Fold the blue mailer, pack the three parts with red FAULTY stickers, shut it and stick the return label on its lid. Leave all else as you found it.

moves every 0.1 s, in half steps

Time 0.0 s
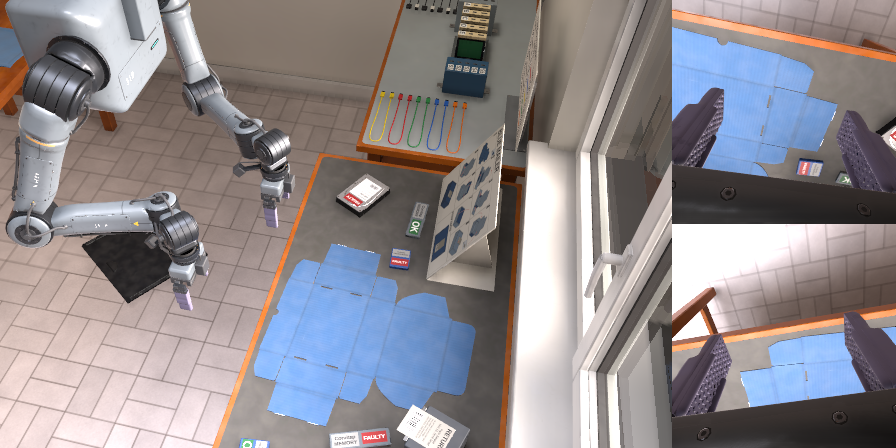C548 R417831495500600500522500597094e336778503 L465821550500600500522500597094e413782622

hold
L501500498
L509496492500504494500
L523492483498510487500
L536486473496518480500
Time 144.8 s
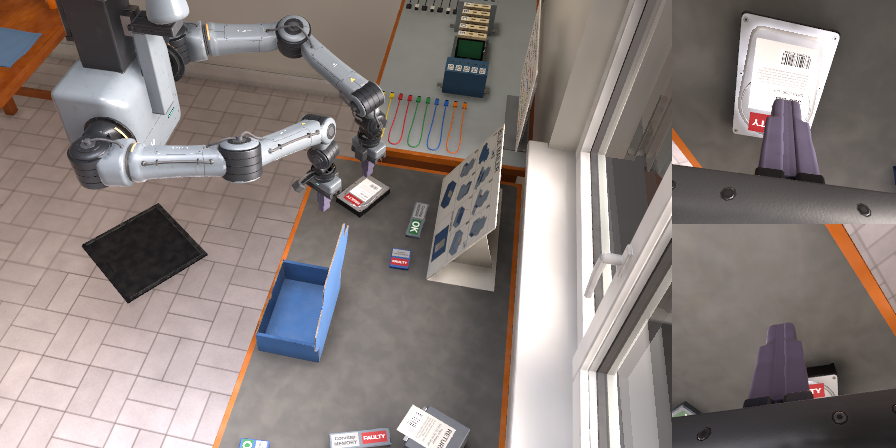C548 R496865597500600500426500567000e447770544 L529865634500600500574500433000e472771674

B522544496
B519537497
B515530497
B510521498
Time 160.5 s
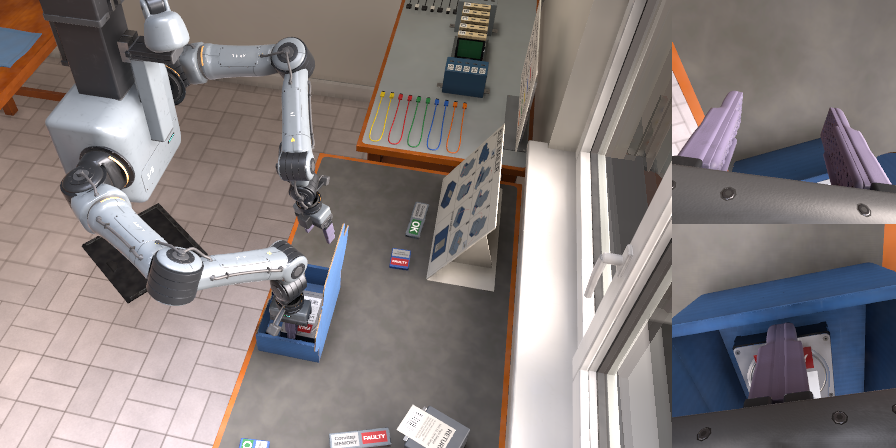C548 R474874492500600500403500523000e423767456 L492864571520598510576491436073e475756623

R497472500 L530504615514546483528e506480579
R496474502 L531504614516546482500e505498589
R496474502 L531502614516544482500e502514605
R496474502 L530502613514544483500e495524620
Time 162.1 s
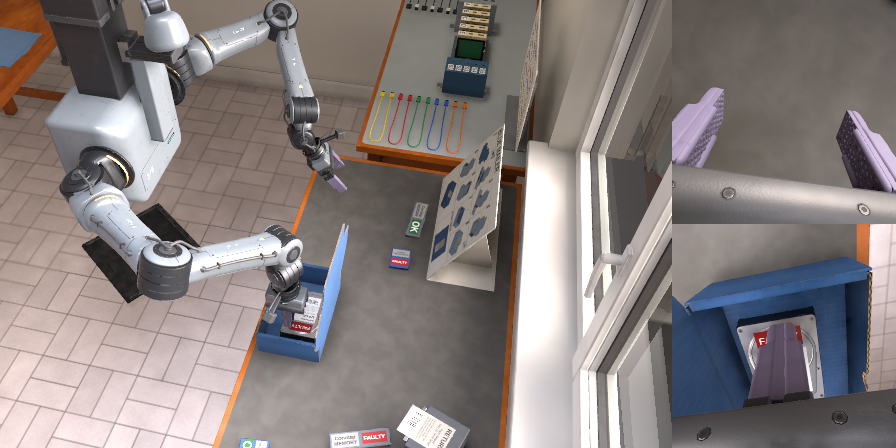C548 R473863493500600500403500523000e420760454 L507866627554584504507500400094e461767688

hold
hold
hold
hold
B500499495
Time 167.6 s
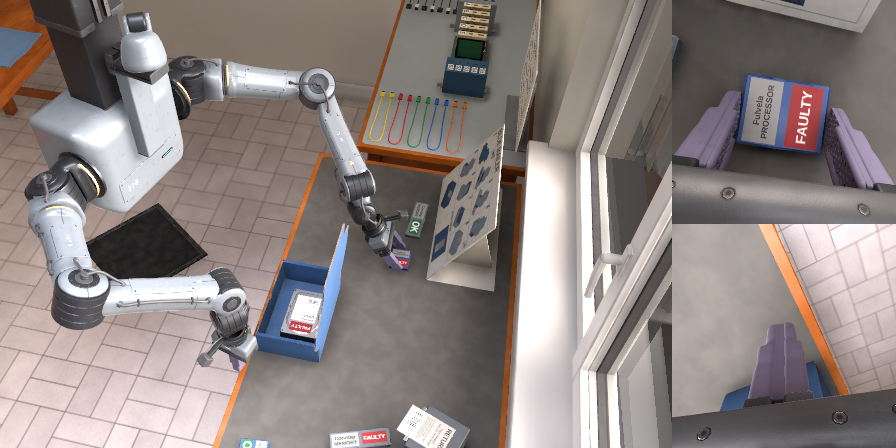C548 R444863462500600500412500548000e383760438 L549887566553584490481500402069e489781627

L497466500
L489434504e503452524
L464432514e501448538
L432450524
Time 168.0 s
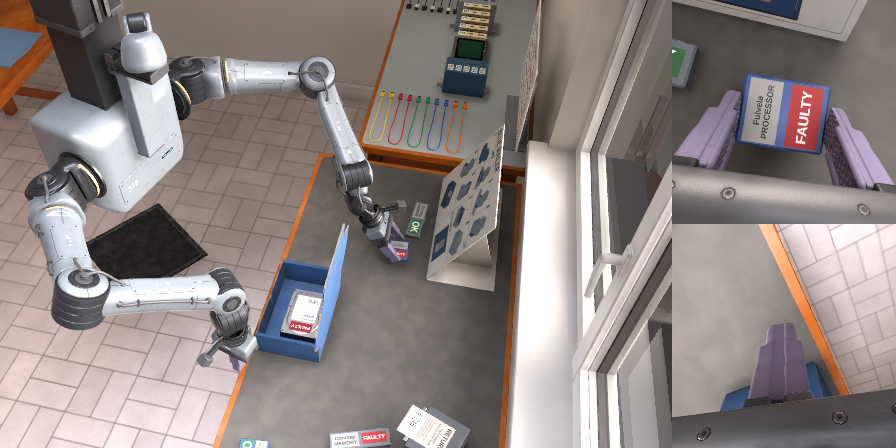C548 R444863462500600500412500548000e383760438 L546877567553584490481500402069e489774632

L406464530500502500500
L395470533
L391472535
L393472532e489484538
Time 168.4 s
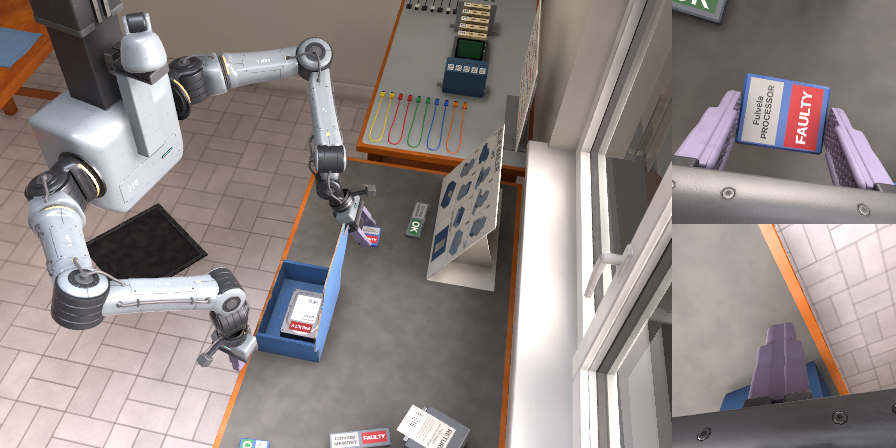C548 R444863462500600500412500548000e383760438 L524869574554584489481500402069e487769645

L400476522e494486516
L408478508502502501500e504488493
L421482488
L434484467
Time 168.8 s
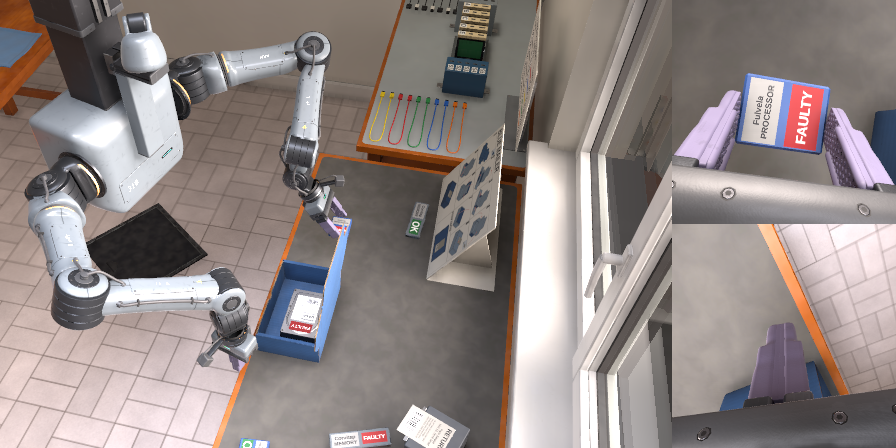C548 R444863462500600500412500548000e383760438 L504864576553584489479500402069e487767645

L448490444
L459494425
L470496406500502500500e508496377
L479498392e495480364
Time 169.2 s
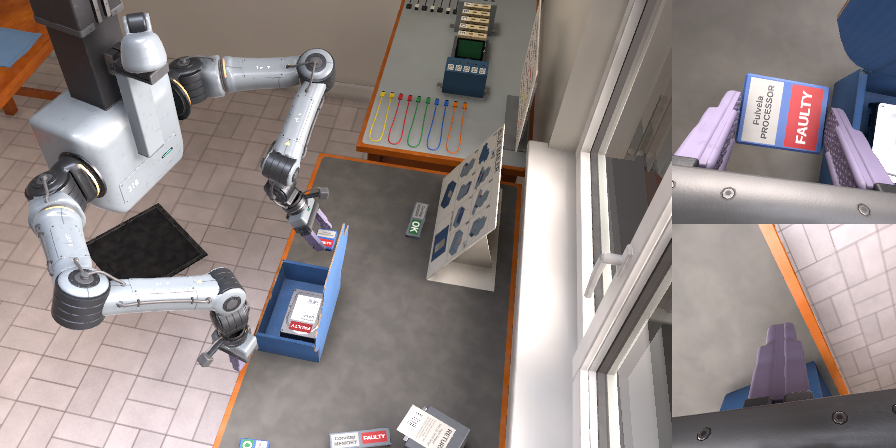C548 R444863462500600500412500548000e383760438 L494862560553584489479500402069e490766622

L486498385e485478371
L488500382500502500500e478498384
L488500382e472506397
L485500382e461492392
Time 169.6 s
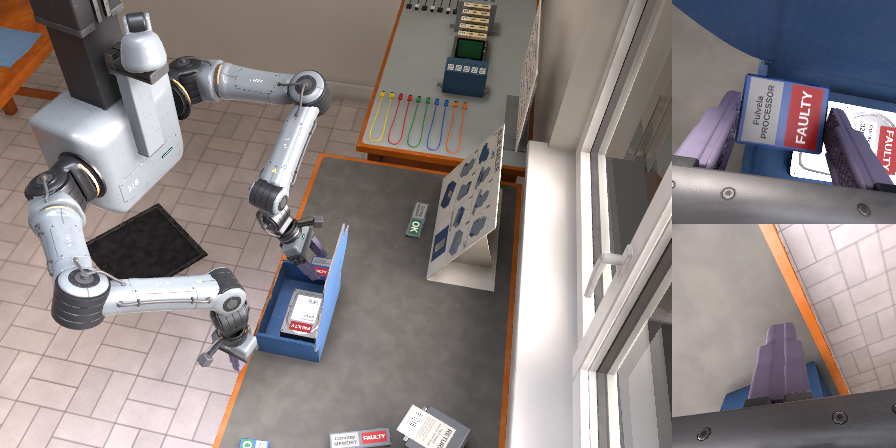C548 R444863462500600500412500548000e383760438 L491862534553584488478500402069e485764596

L487500383e454490397
L489496390
L492498433
L497500479500502500500
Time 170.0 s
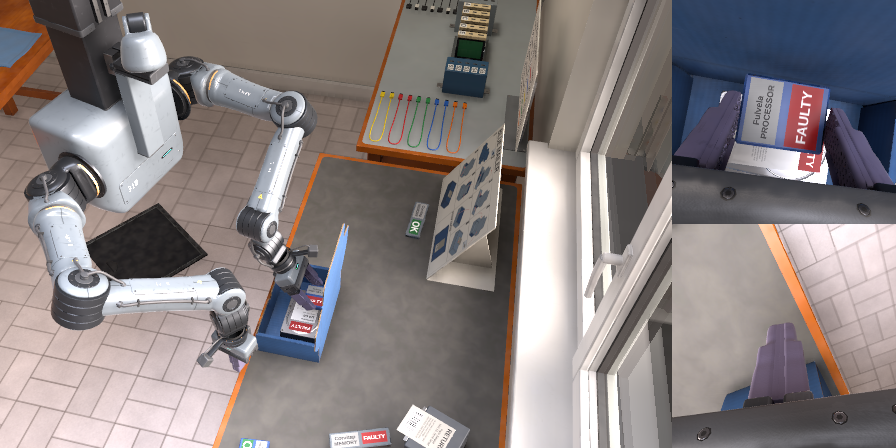C548 R444863461500600500412500548000e383760438 L489862512553584489478500402069e476764577

hold
hold
hold
hold
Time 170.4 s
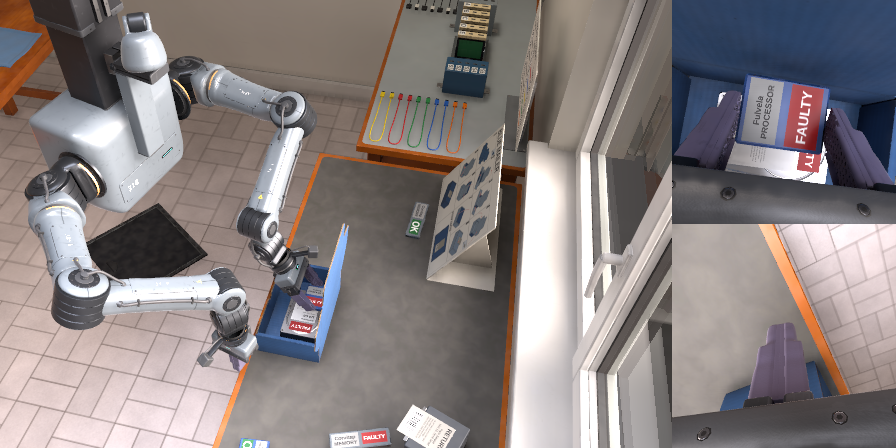C548 R444863462500600500412500548000e383760438 L489862512553584488477500403069e476764577

L502532501
L502564501
L499572502498500499500
L500560500
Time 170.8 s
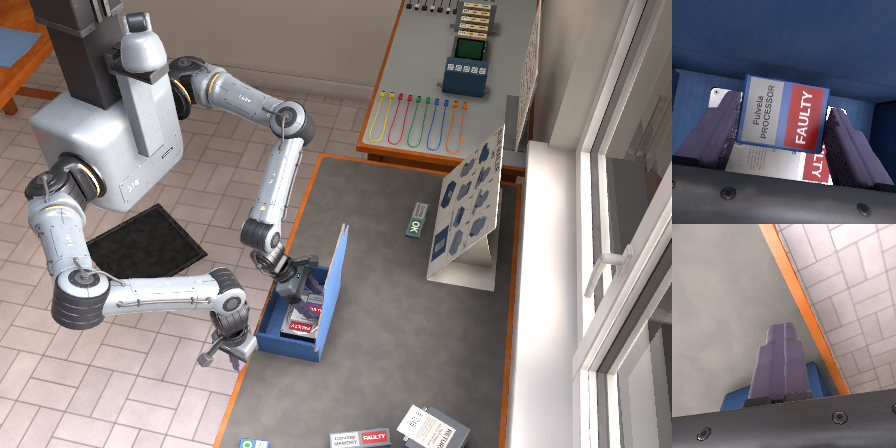C548 R444863462500600500412500548000e383760438 L489873513553584488478500403069e476772576

L502546501
L502530501500500500515
L502514501
hold
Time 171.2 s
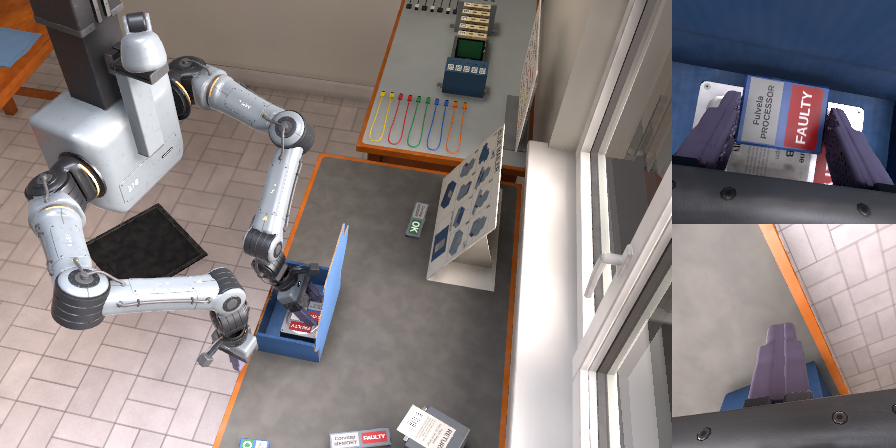C548 R444863462500600500412500548000e383760438 L489880513553584488478500403074e475776575

L500502500
hold
hold
hold
R509504474504520493540 L492446503
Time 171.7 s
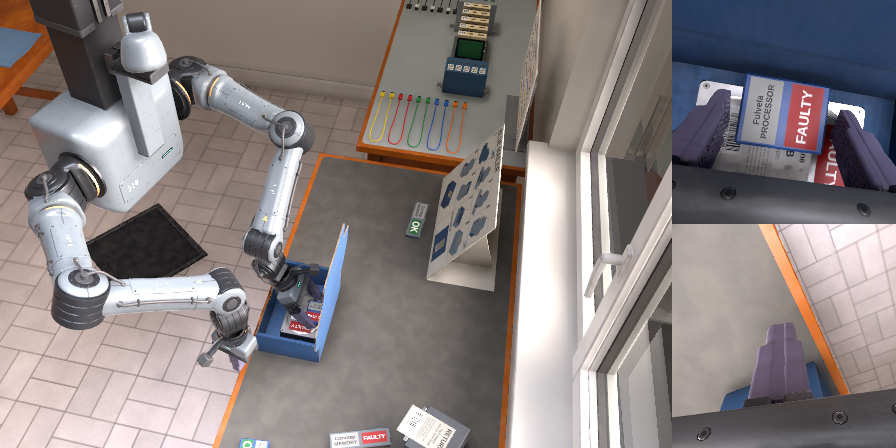C548 R444863462500600500412500548000e383760438 L489880513553584488478500403084e475777575

R519510448509538484540 L485398511499496502460e511430518
R522510437508544481540 L494402529496484507460e516428530
R522510437508544481540 L503430555495470515460e519432543
R524510441508544481540 L512456581493456520500e519436551
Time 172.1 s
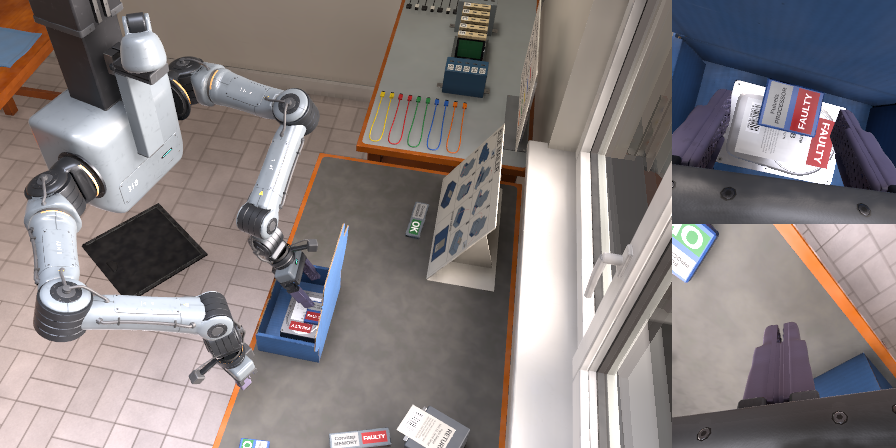C548 R449865449513599504431506572010e374764434 L488861519550586491489496401076e478762581

R522510440508546481540 L517474597489444525464e527452570
R522510437508546481540 L519484604489440528500e534472592
R524510436510544479529 L519484604489440528500
R522510437510544479500 L520482602489440528500
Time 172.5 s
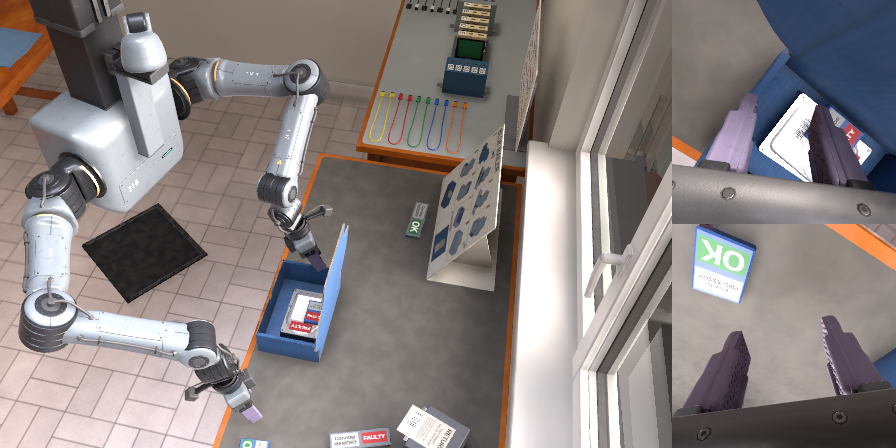C548 R454867435529596504461508592068e366770431 L492856541534594501533489406040e485755600

R521508436508544481500 L519482601489440528500
R521508436508544481500 L517482599489440528500
R522508437508544481500 L517484599489440528500e500490619
R521510436508546481500 L517482597488440526500e489480617
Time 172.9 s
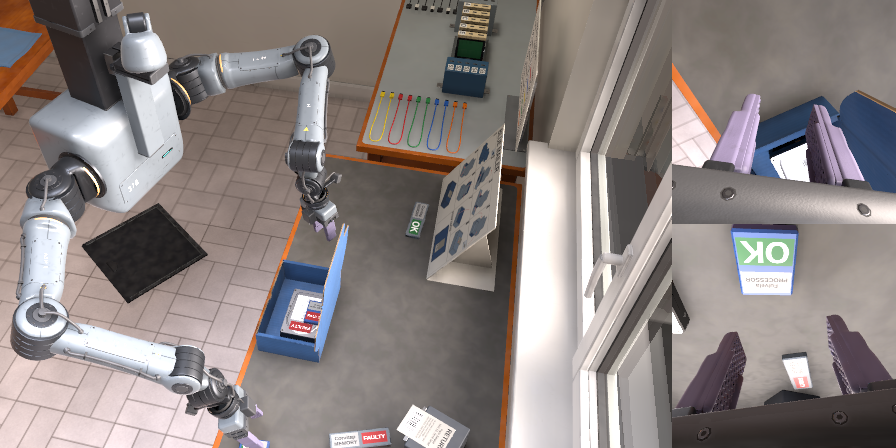C548 R458869421543590498495504600068e361775430 L496853562512599503573493431040e488754627

R520508440507542482500 L517482588489444525500e484492610
R511504462505526488500 L508490555494466516500e489504567
R505500485501508496500 L503496518
hold
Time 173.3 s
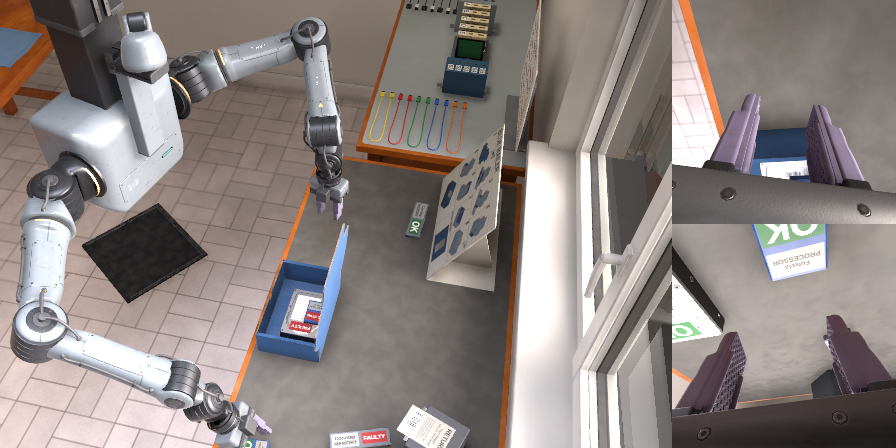C548 R461870413549587492516500599068e360777430 L498850575500600499589500454040e486754642

hold
B500500501
B503496511
B509490527
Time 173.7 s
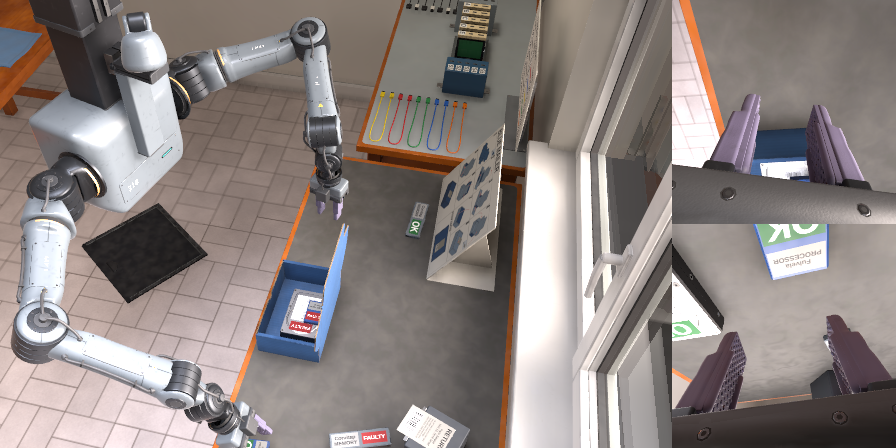C548 R463871414549587493514500599068e362777430 L498850576500600500589500454040e485754643

L503500497 B516485544
B520481555
B521480559
B520481555
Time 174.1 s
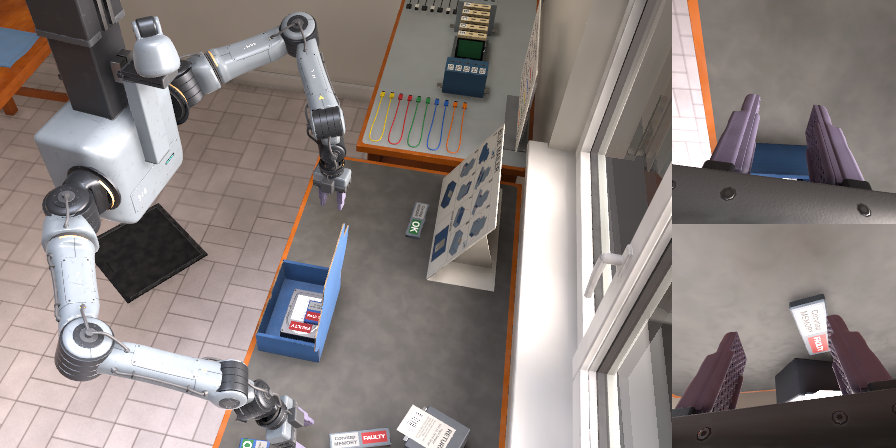C548 R491870420550587501499500600068e388777420 L500850585500600500595499469040e477754650

B516484545
B510490530
hold
hold
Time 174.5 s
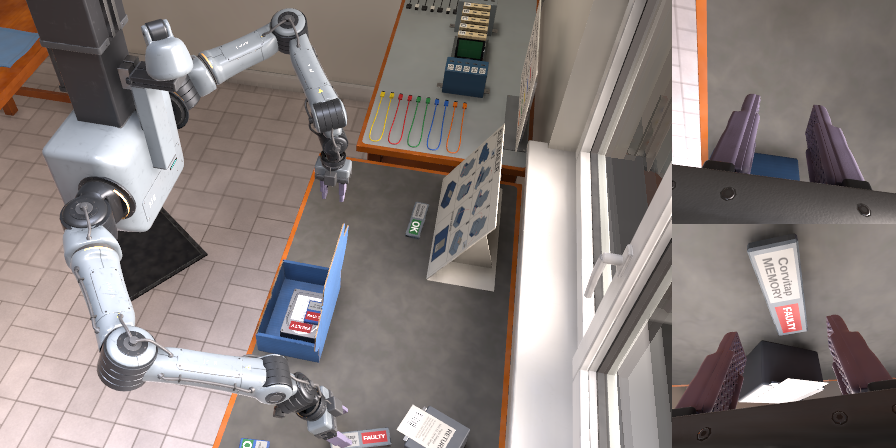C548 R507870426550587505489500599068e405777416 L501850591500600500598499478040e471754654

hold
hold
hold
hold
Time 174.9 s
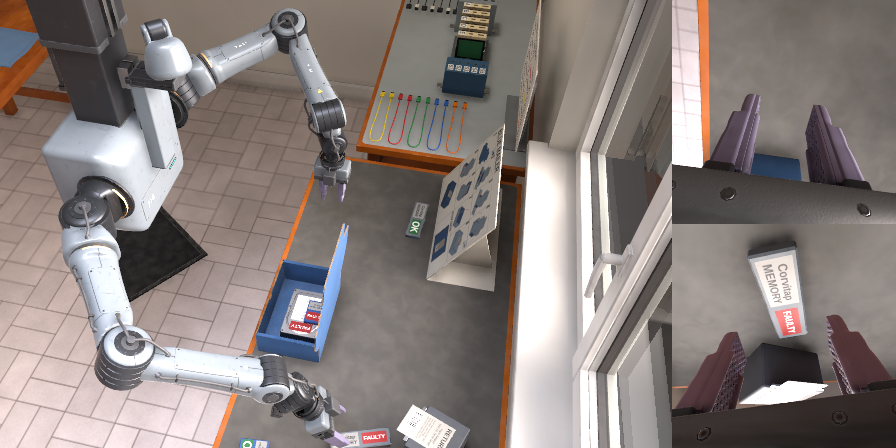C548 R506870426550587505490500599068e404777417 L500850591500600500597500477040e471754653

hold
hold
hold
R517528502500498500500
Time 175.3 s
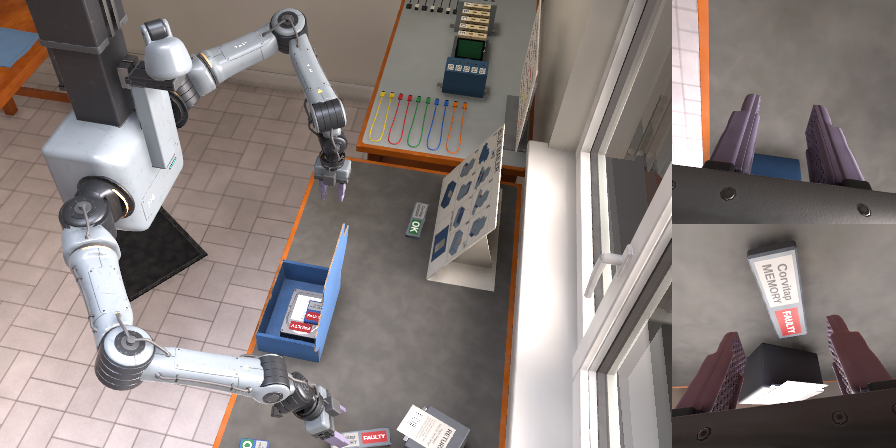C548 R506870426550587505490500599068e404777417 L500850592500600500597500477040e471754653

R533556502500494500500
R539564504500494500500
R534558503500496500500
R527548502
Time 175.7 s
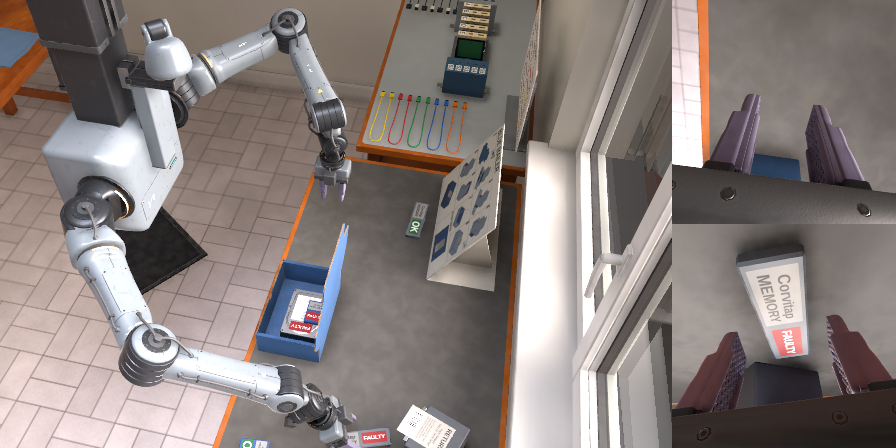C548 R514883426549587507486500599068e414785423 L500850592500600500597500478040e471754653

R519534503498498499500
R510516501
hold
R498500499
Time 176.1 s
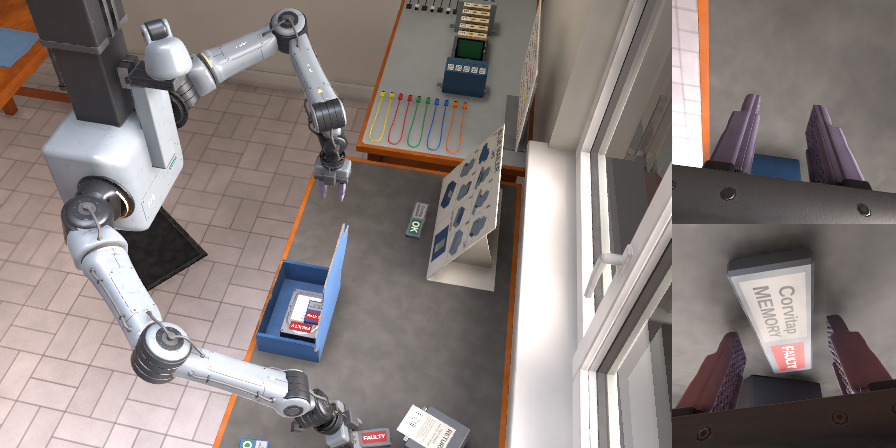C548 R516887427549587507485500599068e417788426 L500850592500600500597500477040e471754653

R498500499500500500460
R500500500500500500460
R500500500500500500460
hold
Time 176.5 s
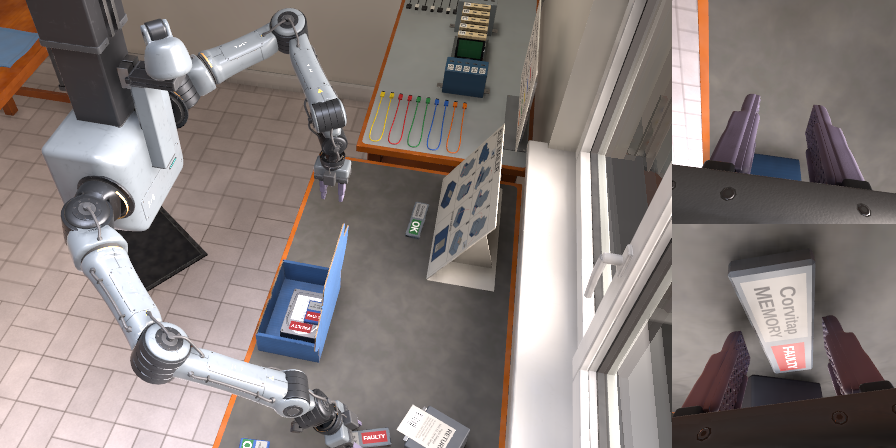C548 R516887426549587507485500599054e417788426 L500850592500600500597500477040e471754653

R500500500500500500460
R500500500500500500460
R500500500500500500490
R500500500500500500490
R500500500500500500490
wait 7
R501500498
hold
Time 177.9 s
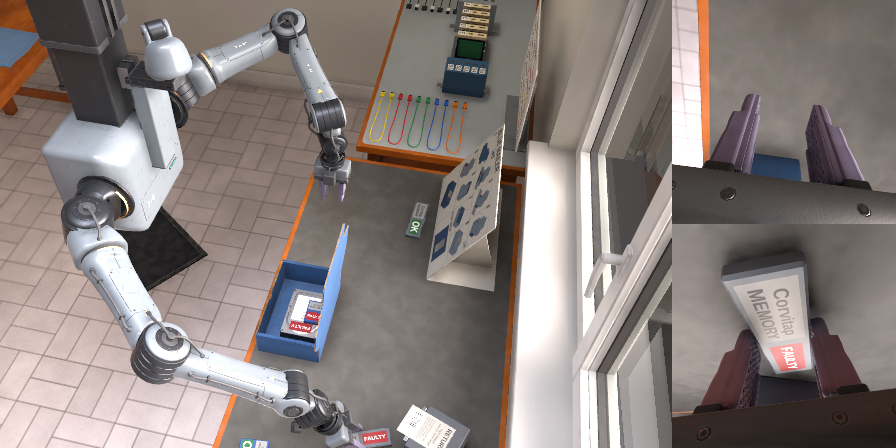C548 R516887426549587507485500599043e417788426 L500850592500600500597500477040e471754653

hold
hold
R496464502
R485430505500496500500e475450473
R456428517500486503500e455446464
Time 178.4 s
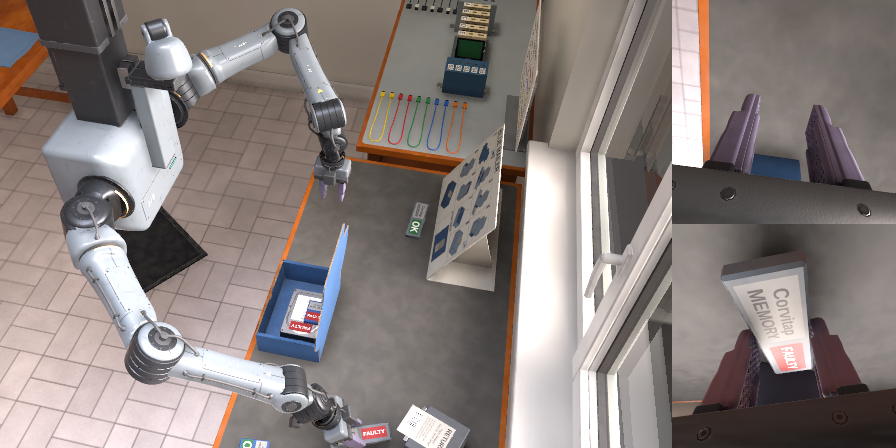C548 R515880427550587508484501599043e414783423 L500850592500600500597500478040e471754653

R422448533499476504500e429460457
R398464545499470504500e420468458
R386472550499466504500
R386472553499464504500
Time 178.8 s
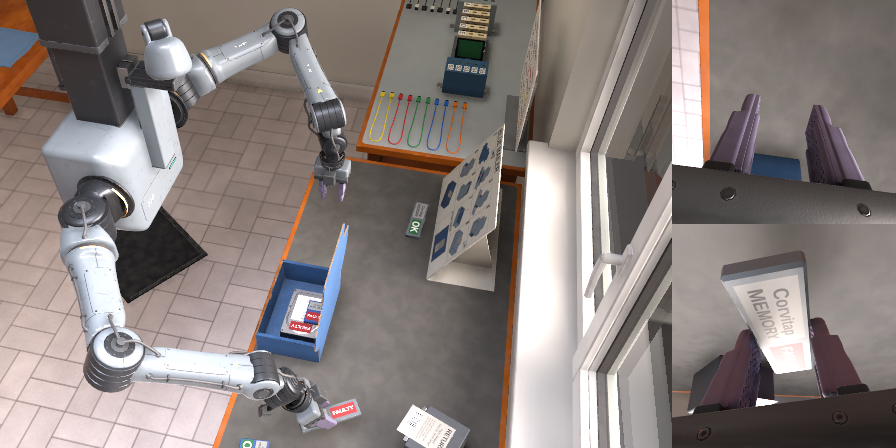C548 R495871436545588516463501593043e397775414 L500850592500600500597500477040e471754653

R389472555500464506500
R401474563499464504500
R417478571499464504500
R440482583500464503500e483490496
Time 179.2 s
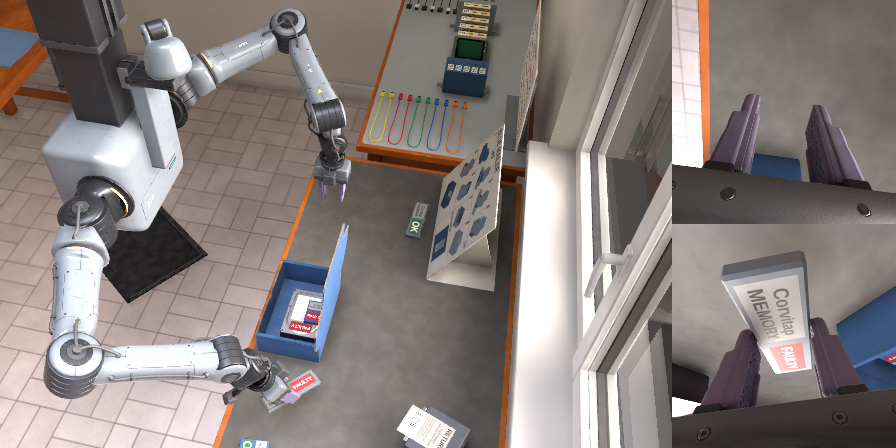C548 R473865449536590526440501580043e382773410 L500850592500600500597500477040e471754653

R457486593502464501500e504490501
R478490605503462500500e536494504
R493494615503464500500e559498511
R508496623504464498500e579498518
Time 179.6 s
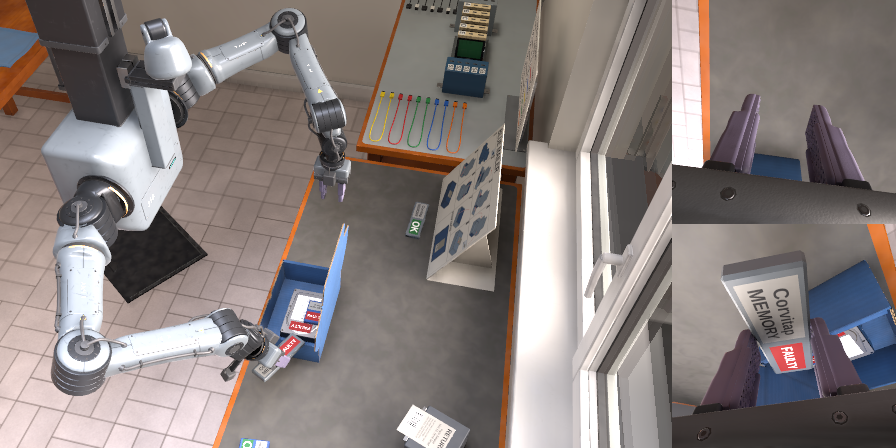C548 R467863472527589536421500561043e389772411 L500850592500600500597500478040e471754653

R516498625504464498500
R520500628504466498500
R520500628504466498500
R518498626504466498500e601504555
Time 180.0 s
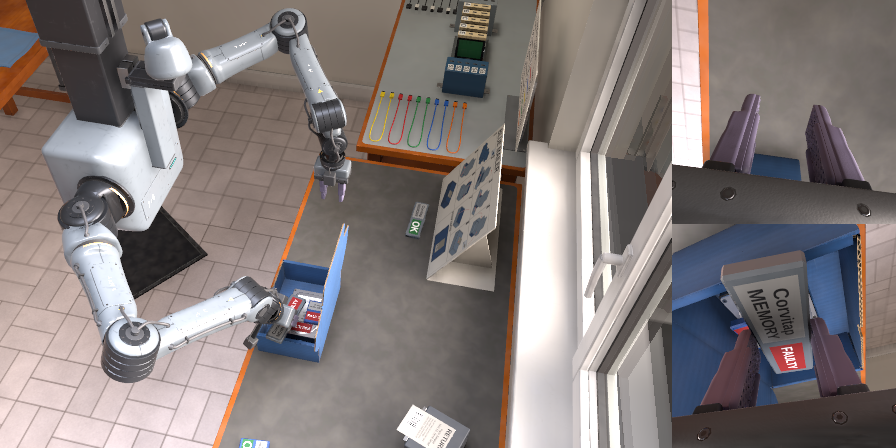C548 R471863500518588544407500537043e410773419 L500850592500600500597500477040e471754653

R516498617504468498500e594500560
R510498572504480498500e552502537
R503500524e516502512
hold
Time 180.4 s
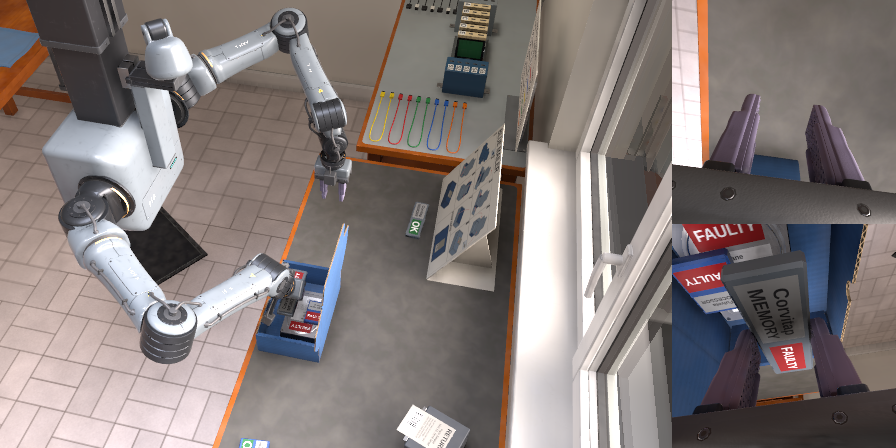C548 R473863517511587549403500522043e423773428 L500850592500600500597500478040e471754653

hold
hold
hold
R500532500
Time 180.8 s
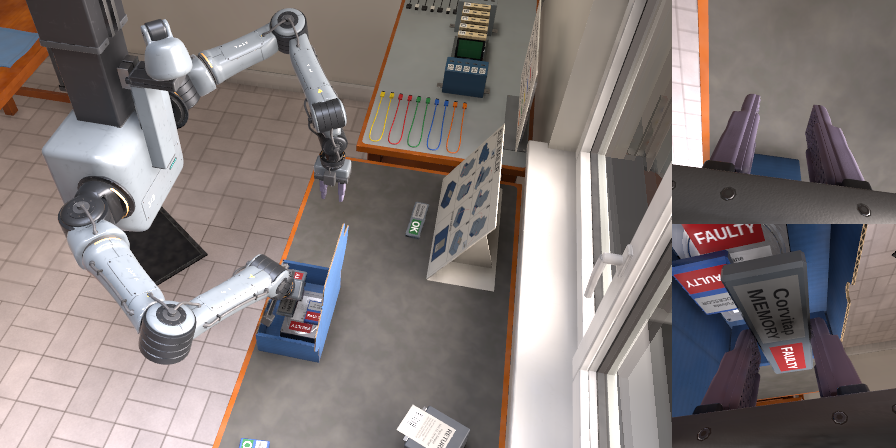C548 R473863516511586549403500523043e423773428 L500850592500600500597500477040e471754653

R500564500
R500570503
R502560501
R502544501
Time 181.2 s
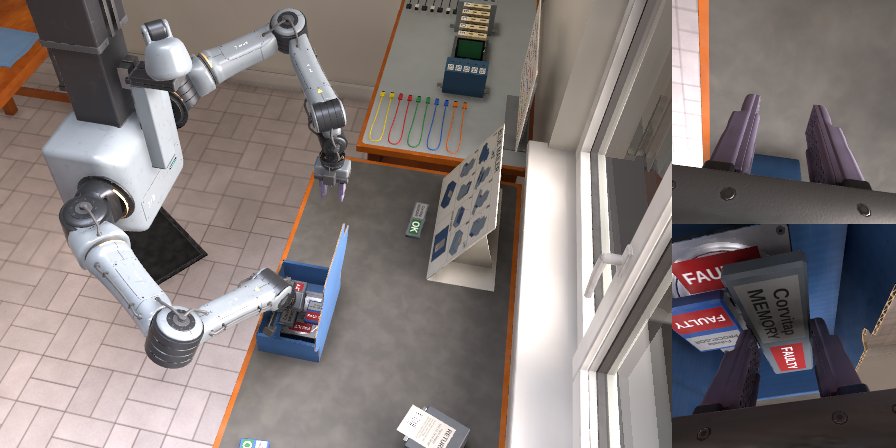C548 R473876517511586549403500522043e425781430 L500850592500600500597500478040e471754653

R500530500498500499513
R501514498
hold
hold
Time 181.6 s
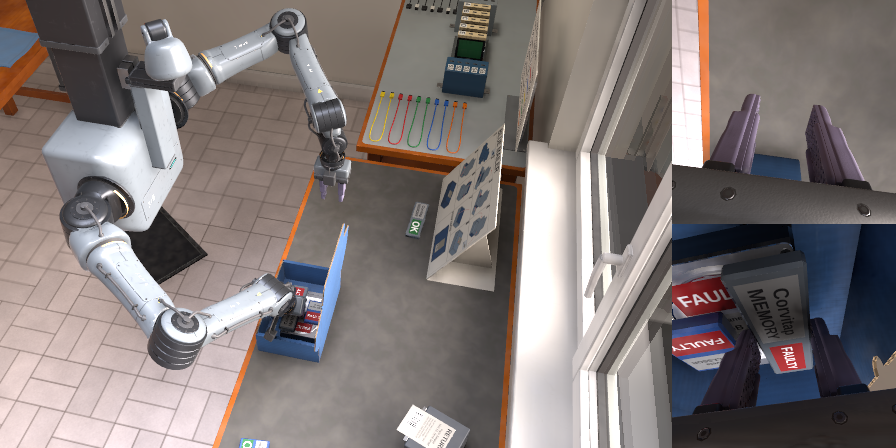C548 R474880517511587549403500522048e425783431 L500850592500600500597500477040e471754653

hold
hold
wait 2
R492448501e494464489 L501494496496524499500
R485400503500496497484e486438480 L502488491493550496500
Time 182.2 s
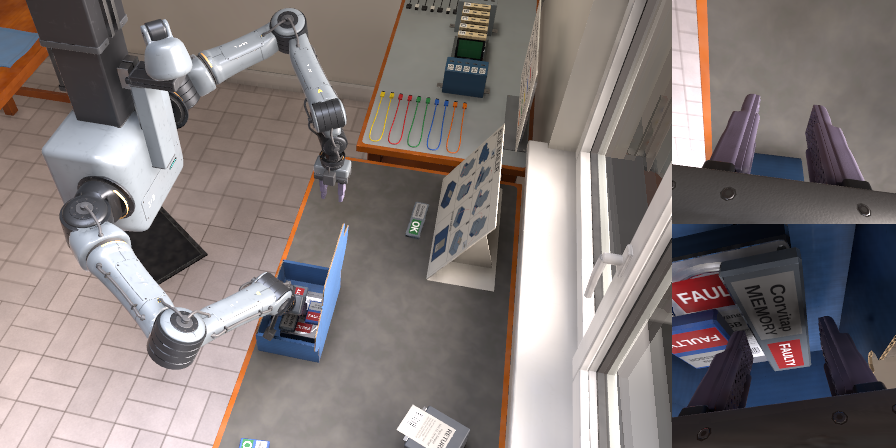C548 R473876517511587549403500522056e425780430 L500850591500600499596499471040e471754654

R489396498499486492500 L505484488490558494500
R491418492496472486500 L503486490490558494500
R498436487495458478500 L502484491491558495500e491488513
R504452483495448472500 L503486490491558495500e492486509
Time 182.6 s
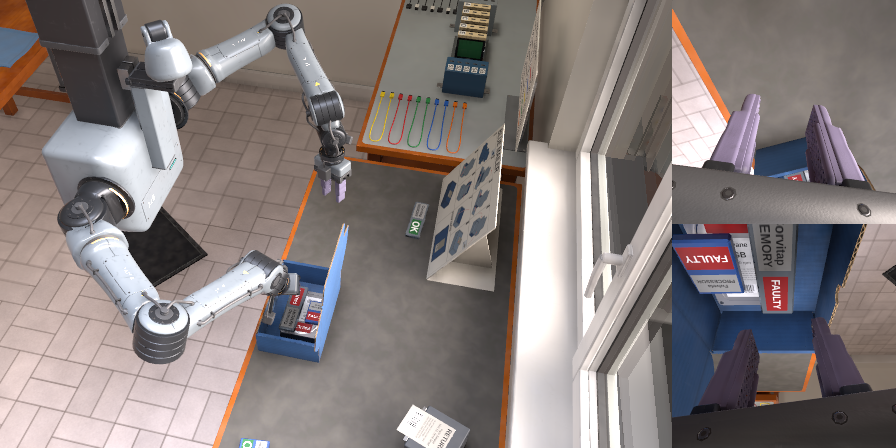C548 R471857515512586549401512503040e420769426 L501846589502600491573492432040e468752657

R507458480494444471500 L503486490490558497500
R504458480492444469500 L501486490490558497500
R504458483493444468500 L502484491490558494500
R504460480495444469500 L502486491490558494500
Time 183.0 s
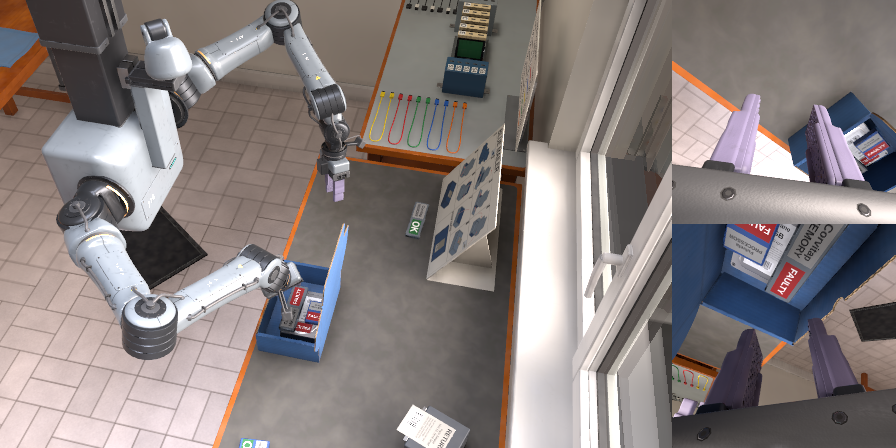C548 R472848511511586549414533461040e417762424 L501843587500598483536484408040e466751660

R505460478494444471500 L501486490491556495500
R507458480493444468500e484466497 L501484490490556494500e495488503
R506458481493444468500 L502484491491558492500
R503458481494444471500 L502484491491556489500
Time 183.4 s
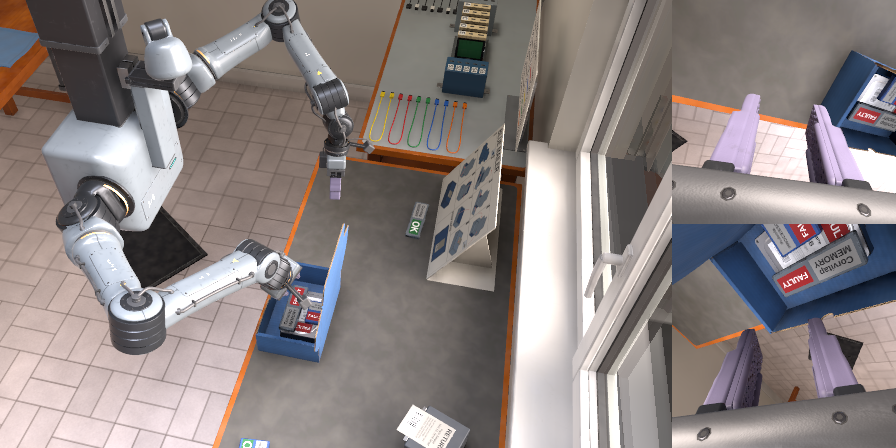C548 R473838506510586550449547429040e413756423 L502840585496597476493476403040e465749660

R504460480494444471500 L501486490489556488500
R505460478495444469500 L502486491488556487500
R504460480493444468500 L502486491486556485500
R505464478493444468500e486470501 L502484491487554484500e491490508
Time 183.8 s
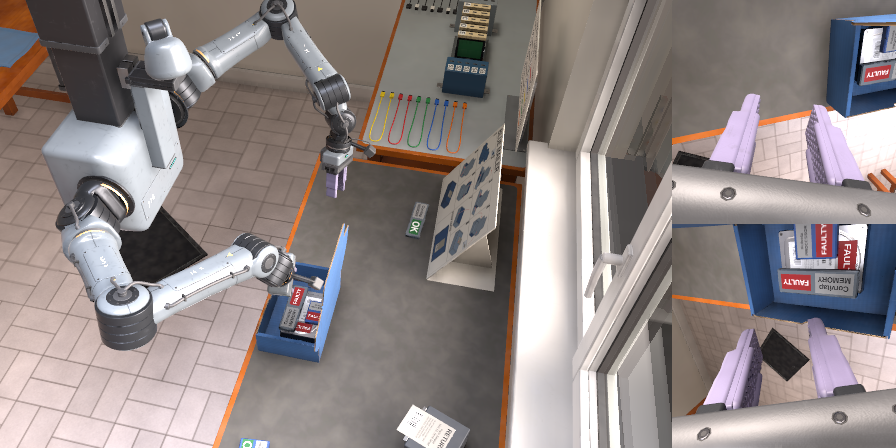C548 R474829502509586550495550414040e409751422 L502836583494595470451471418040e464748662

R507470477495444469500 L503484490487554481500e491490508
R508476472494444471500 L502484489486554480500e491494508
R506484468492444469500 L501486490484554481500e492500509
R507490467493442468500 L502484491486554483500e497512510
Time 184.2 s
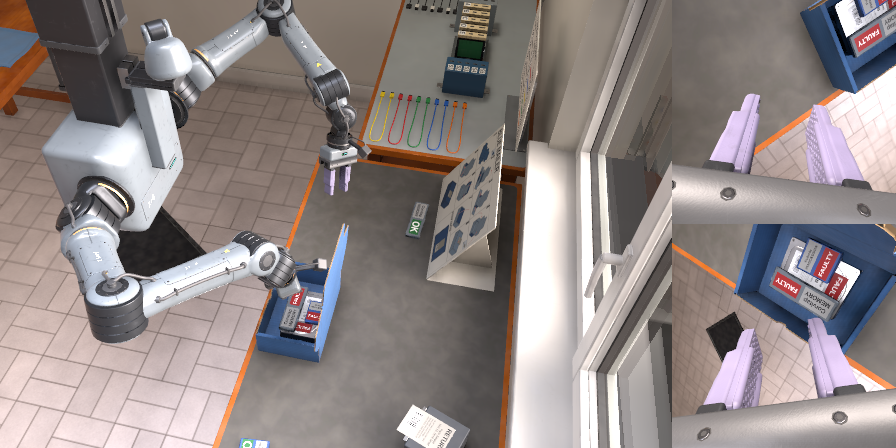C548 R476824496509587549542541420040e406745422 L502833580494592462419473448040e462747664

R510498464495442469500 L502484491486554483500e498514509
R511504459495444469500 L501486490484552481500
R511508457495444469500 L503484490486552480500
R511512457495444469500e495510493 L502484491487554481500
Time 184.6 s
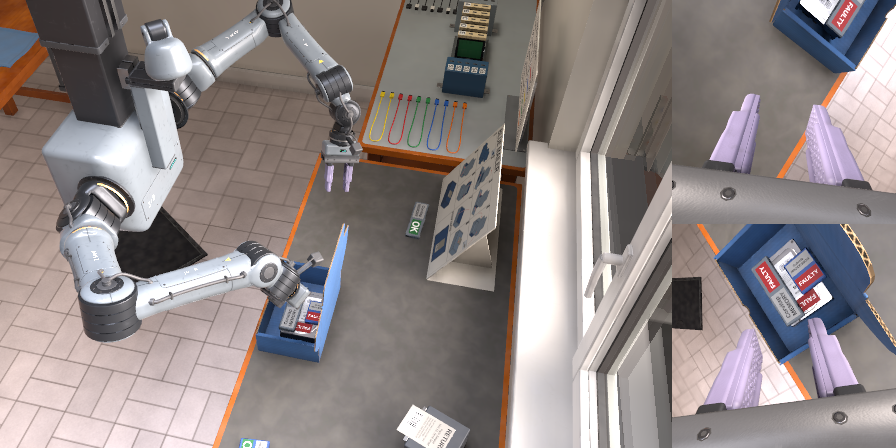C548 R478824487508587549581524446040e404744421 L503830579490589456402483488040e461748665

R511512457495444469500e498522490 L501484490484554481500
R511512459496448470500e498518493 L501486493486550483500
R505508475497468482500e500508497 L500492497494532489500
R501502493498488493500
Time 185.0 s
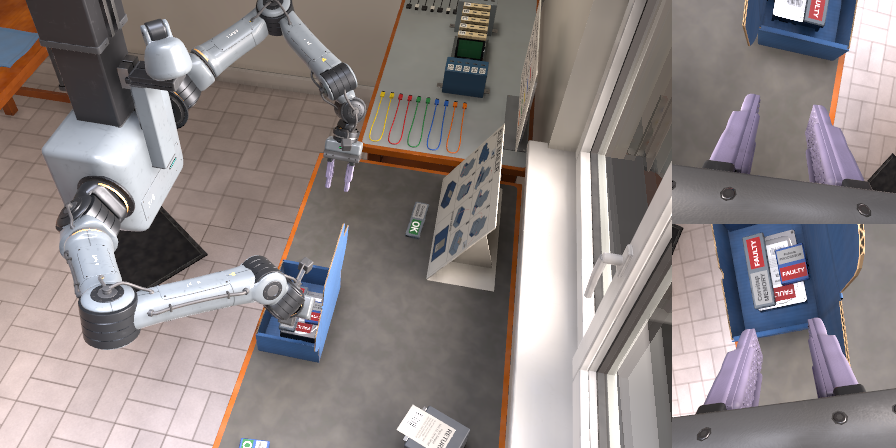C548 R480827479507586550597505477040e404748420 L503827577485587453403495523040e462746664

hold
hold
B499500500
B492496500
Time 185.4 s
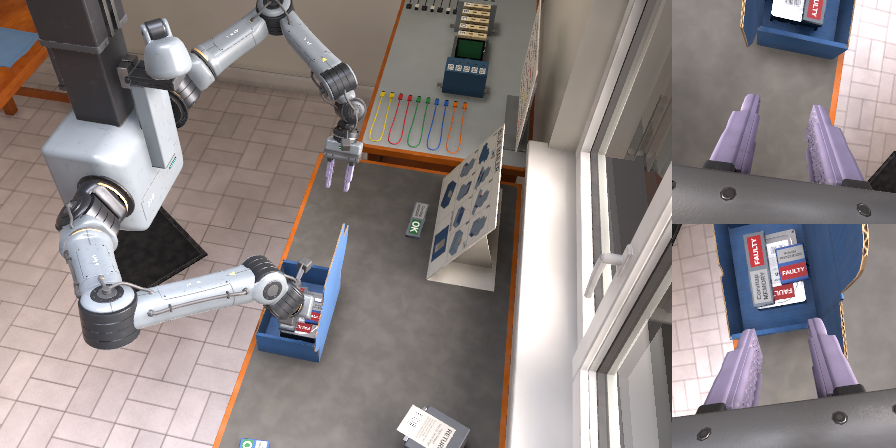C548 R480827479508587550597504478040e404748420 L503827577485587453403495523040e462746664

B479490500
B465483500
B456479500
B452477500
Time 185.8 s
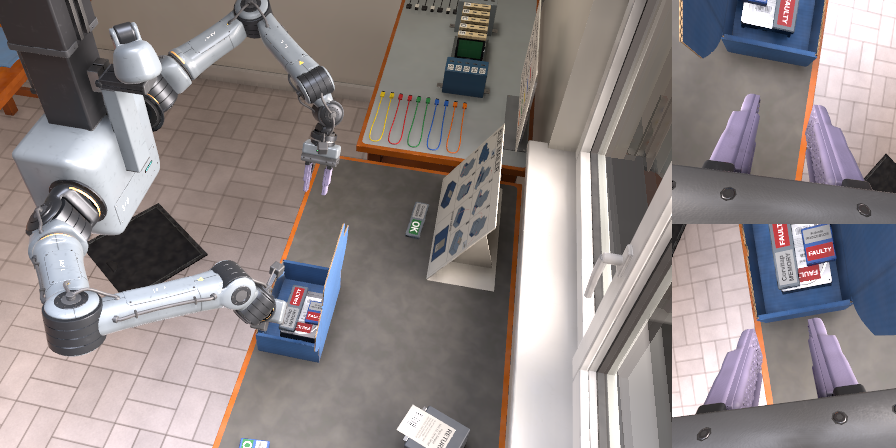C548 R462827475507587549597505478040e389748417 L485827573484587453403495523040e447746661

L501500498498500499500 B453477500
B459480500
L502500501 B470486500
B485493500
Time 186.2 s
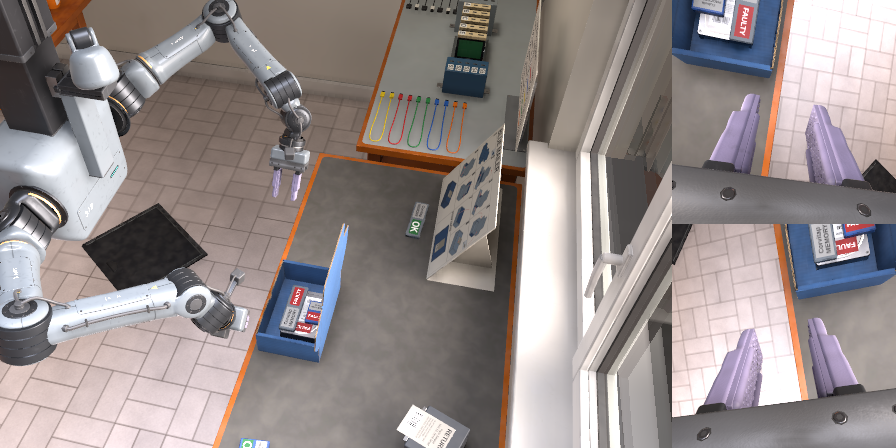C548 R444827471507587549597505478040e370748412 L467827569484586452403495523040e428746657

hold
hold
hold
hold
